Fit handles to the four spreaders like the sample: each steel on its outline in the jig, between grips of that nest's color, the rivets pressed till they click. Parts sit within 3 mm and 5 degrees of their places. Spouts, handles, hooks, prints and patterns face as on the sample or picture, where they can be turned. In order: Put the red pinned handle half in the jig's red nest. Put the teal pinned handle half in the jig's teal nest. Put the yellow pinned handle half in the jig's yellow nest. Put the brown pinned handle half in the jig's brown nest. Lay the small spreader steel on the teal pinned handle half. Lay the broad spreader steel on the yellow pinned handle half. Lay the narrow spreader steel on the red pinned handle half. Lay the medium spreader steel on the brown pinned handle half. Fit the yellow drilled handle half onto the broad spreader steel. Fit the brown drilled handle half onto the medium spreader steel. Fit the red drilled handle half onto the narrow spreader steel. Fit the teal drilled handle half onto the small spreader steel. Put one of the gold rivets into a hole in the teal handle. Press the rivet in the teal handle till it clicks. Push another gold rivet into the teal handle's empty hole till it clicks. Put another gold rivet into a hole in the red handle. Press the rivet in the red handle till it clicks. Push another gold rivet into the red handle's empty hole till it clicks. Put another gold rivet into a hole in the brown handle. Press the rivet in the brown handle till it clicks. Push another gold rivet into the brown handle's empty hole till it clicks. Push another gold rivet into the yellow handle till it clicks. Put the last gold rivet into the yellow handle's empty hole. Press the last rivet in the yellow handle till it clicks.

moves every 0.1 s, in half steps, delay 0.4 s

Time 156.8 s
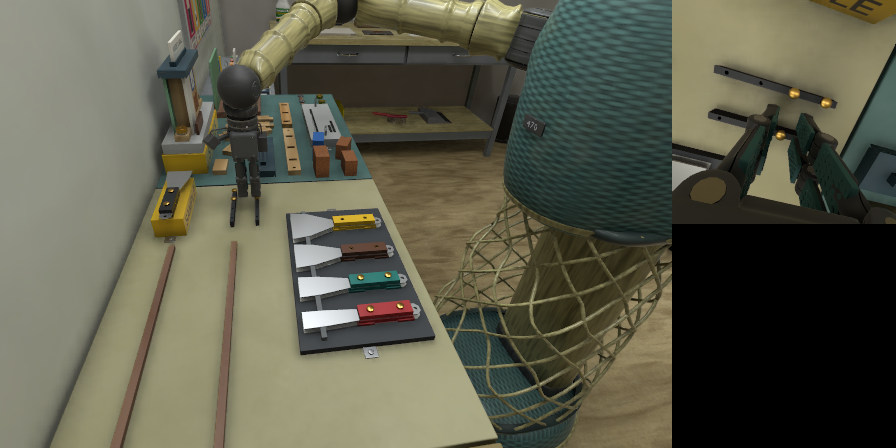C536 R451618447500600500483500599023e502530552

R503520500
R501522498
R501516498
R500510500
R500502500500500500484
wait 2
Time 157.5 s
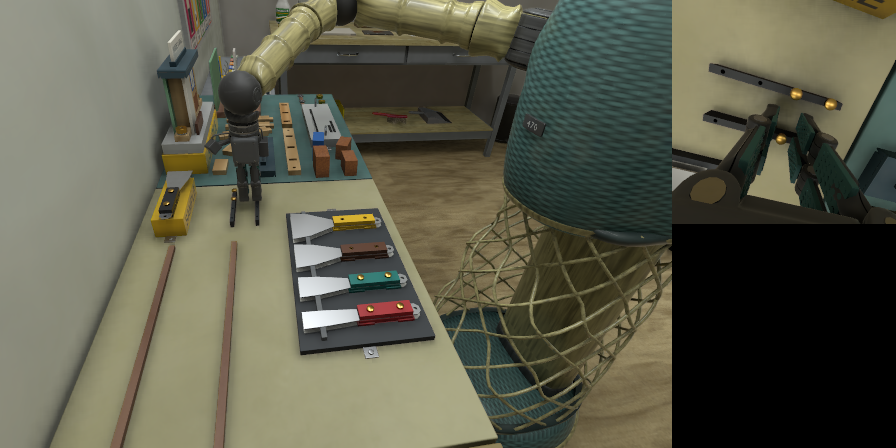C536 R452622446500600500483500599023e501531551

R501502498
R501498498
R501484498
R505466497
R520454485
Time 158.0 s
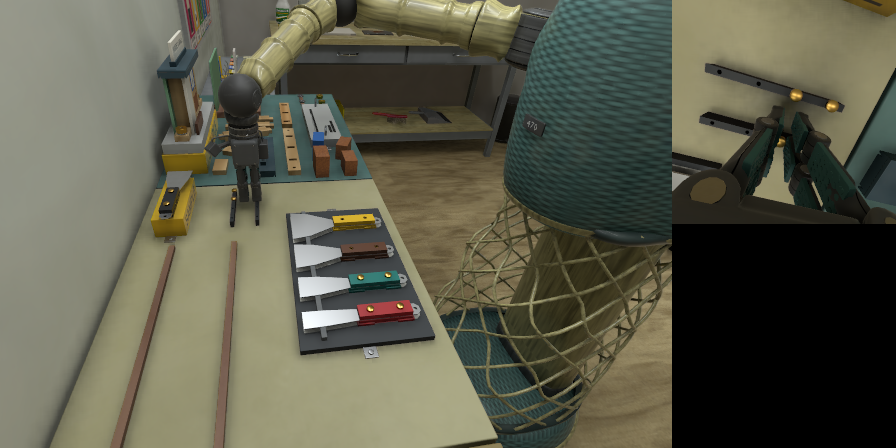C536 R451623447500600500483500599011e501531551

R542454470e501482498
R569466450e496486486
R591484435e490488474
R602494428e486488463
R604498425e482494452
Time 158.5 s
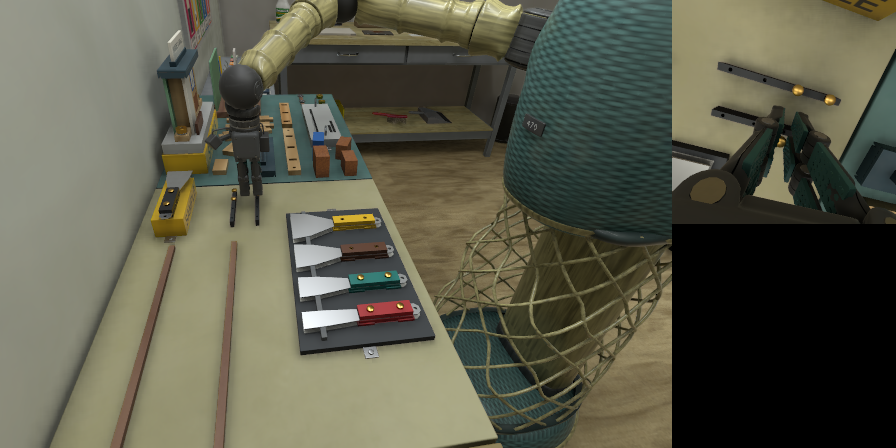C536 R453617445500600500483500599011e502528552

R603500426
R603502426500500500500
R605502428
R605500428e481500431
R599500431
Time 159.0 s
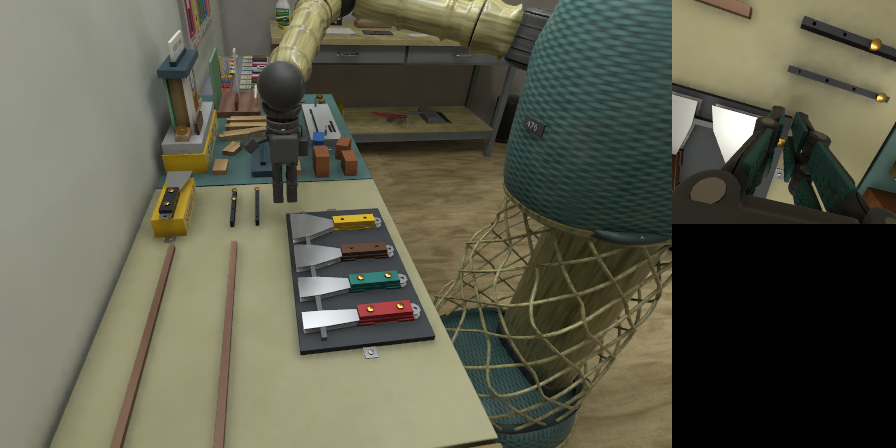C536 R477612429500600500483500599011e499525544

R589502438
R573504448
R557506458
R537510473
R520512485
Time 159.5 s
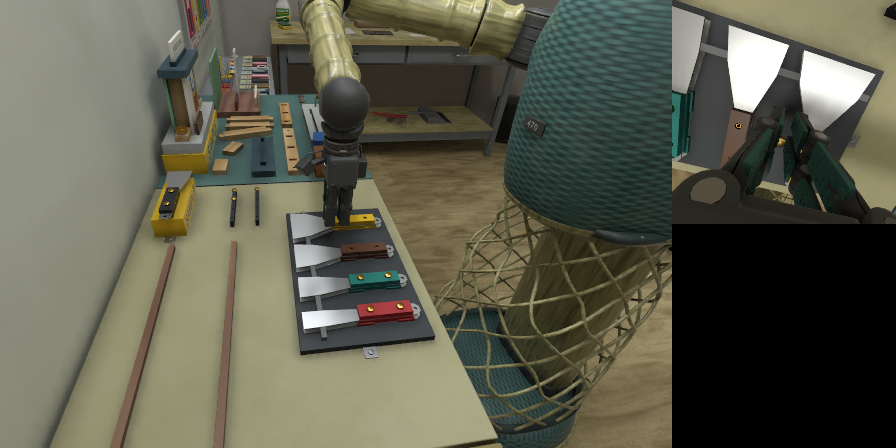C536 R505612409499600500483499599011e494524525

R509508495
R503504500
hold
hold
hold
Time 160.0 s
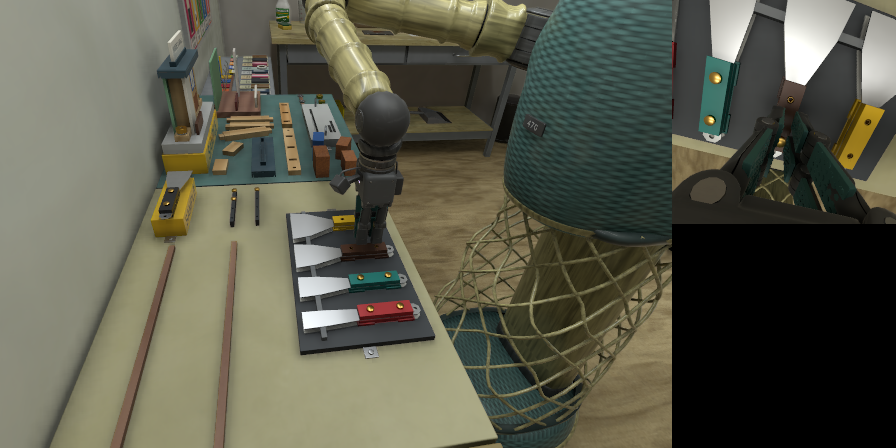C536 R519614399500600500483500599011e492524512

hold
hold
R500500500
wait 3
R504502501
R504504501
R504504501
R503506500
R501508498
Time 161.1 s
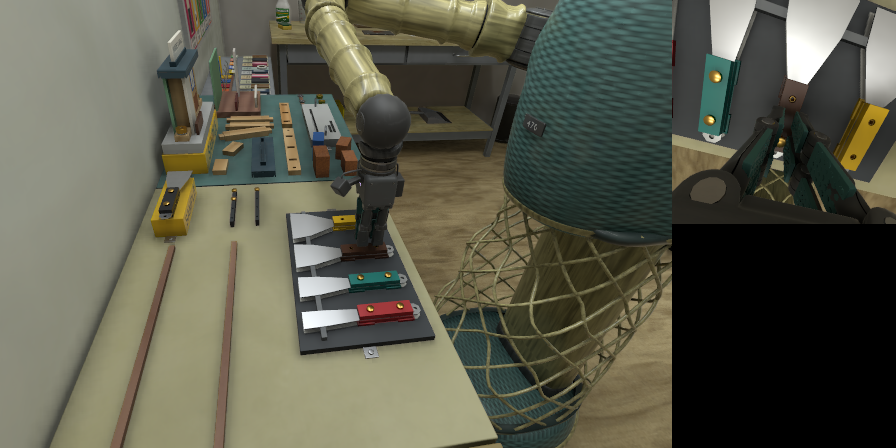C536 R520615400500600500483500599011e492524512

R500510500
R500510500
R500512500
R500512500
R500508500e499512502
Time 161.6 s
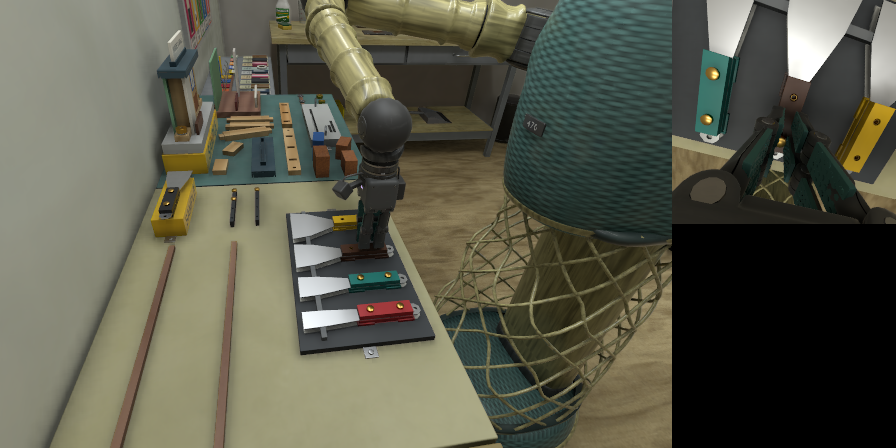C536 R520617400500600500483500599011e492525512

R500500500
Re501494496
hold
hold
hold
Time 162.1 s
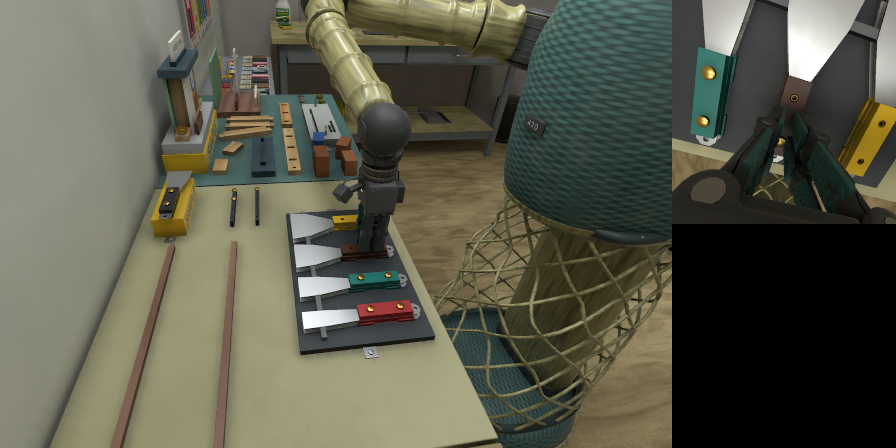C536 R520618400500600500483500599011e491526512

hold
R498500499500500500510
R498500499500500500506
R500500500
hold
R502496501
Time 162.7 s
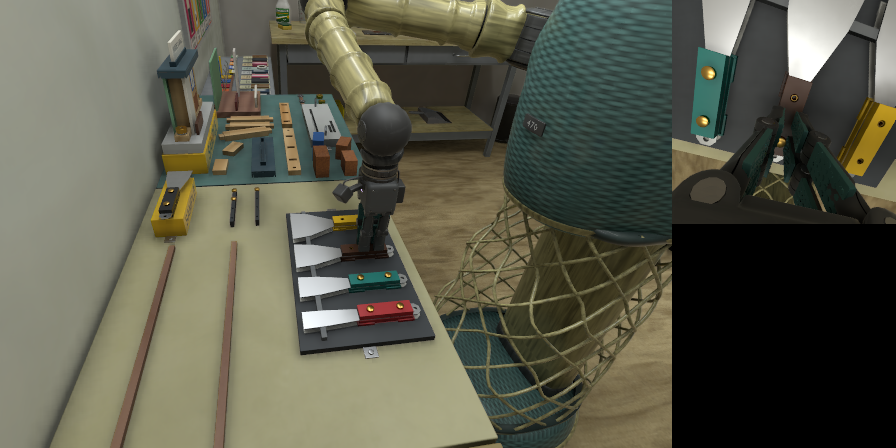C536 R520618400500600500483500599011e492526511

R502490501
R500488500
hold
hold
R501500498500500500482
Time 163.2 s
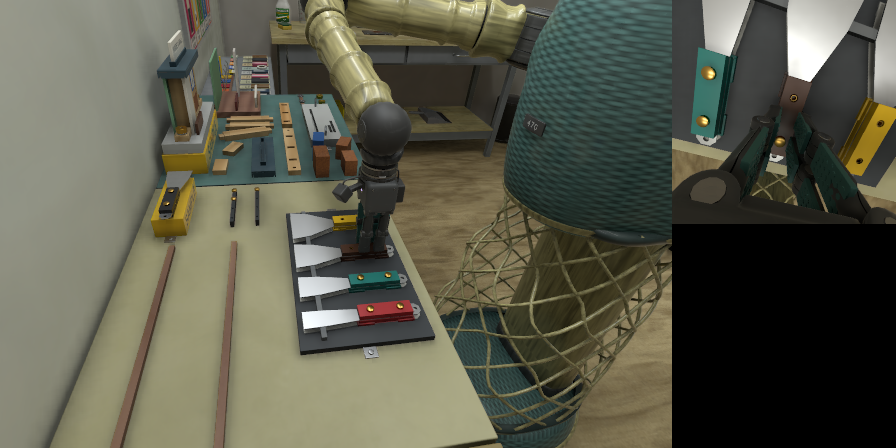C536 R520618400500600500483500599018e492526512

hold
hold
hold
R500502500
R500508500
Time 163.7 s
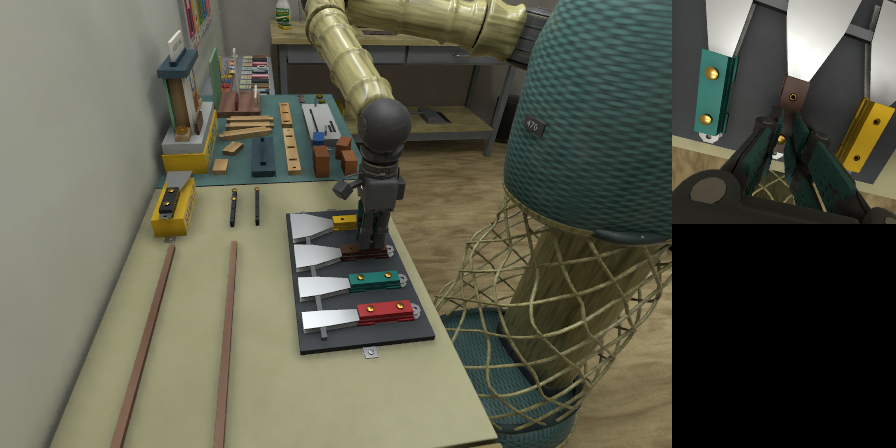C536 R520617400500600500483500599000e492525512

R500514500
R500520500
R500530500
R500536500
R500544500
R500546500
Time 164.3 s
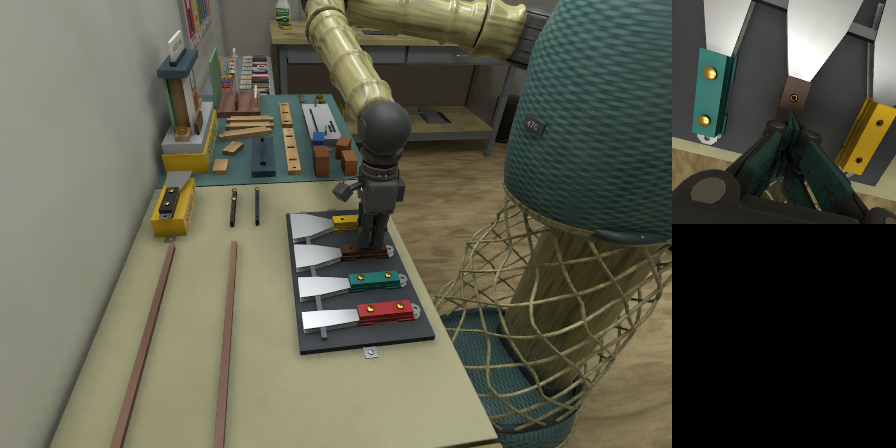C536 R520618400500600500483500599000e492525512

hold
hold
R500528500
R500510500500502503517
R497496503
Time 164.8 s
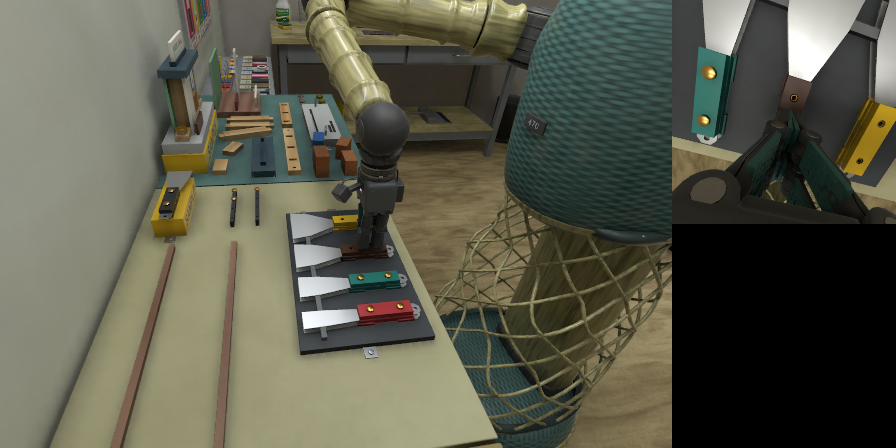C536 R520618400501600500483500598000e492526512

R488486511500500503500e503494513
R463480530e506494541
R439486551
R418494567
R405498577
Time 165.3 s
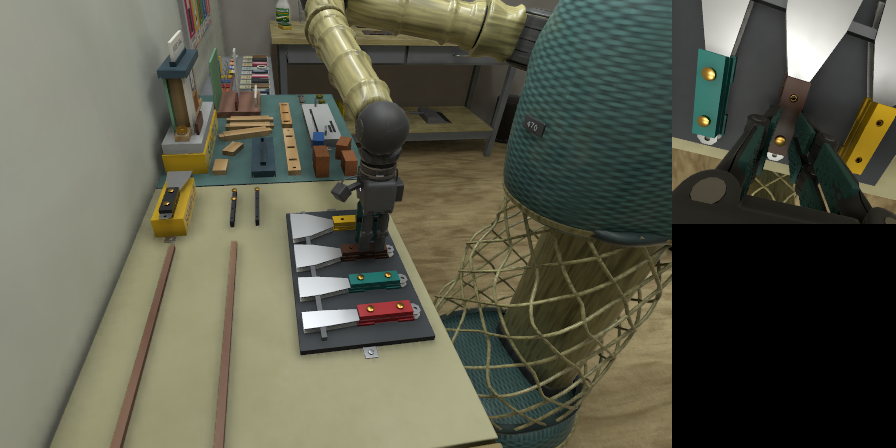C536 R520617400501600500483500599022e492525512

R398498582e523504590
R398498582e523508583
R399500581e524506573
R399500581e524506568
R399500581
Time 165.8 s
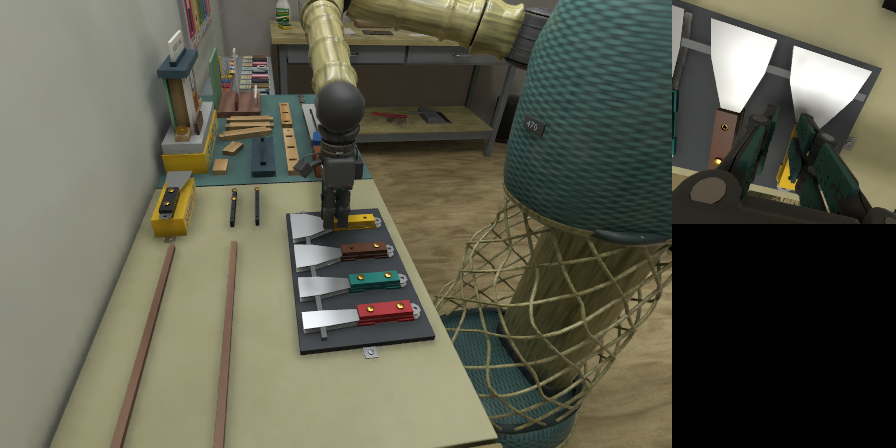C536 R499615417500600500483500599023e495524530

R400498579
R406500576
R412502571
R425506558
R442510543
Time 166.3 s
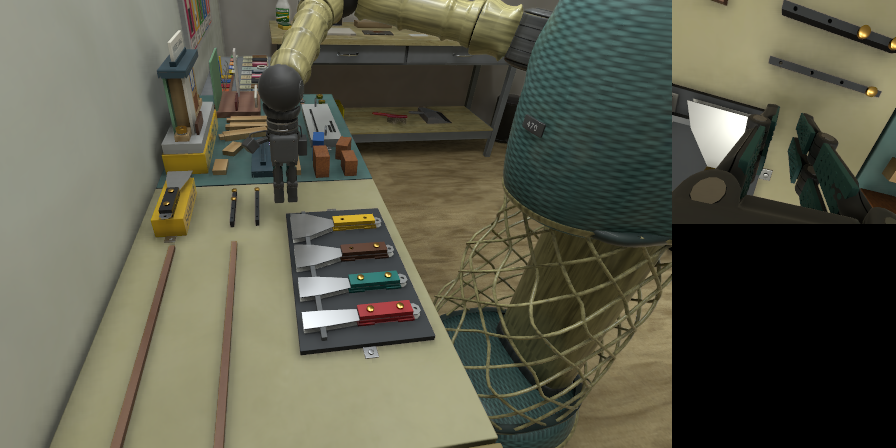C536 R471615439500600500483500599023e502526550

R466514526
R484514513
R496510502e499514502
Re500508503
R501502498
